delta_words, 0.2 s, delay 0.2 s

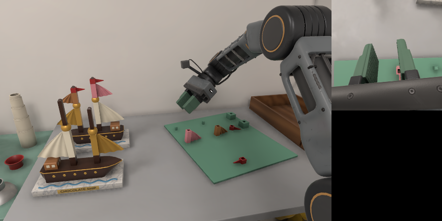R 63 293 682, -67 65 -36, -47 0 88, 31. Base. Camera 1240, 0 41 91, 100 0 0

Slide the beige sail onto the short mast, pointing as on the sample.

R right 97 down 32 away 54 cw 3 tipleft 1 B500500500
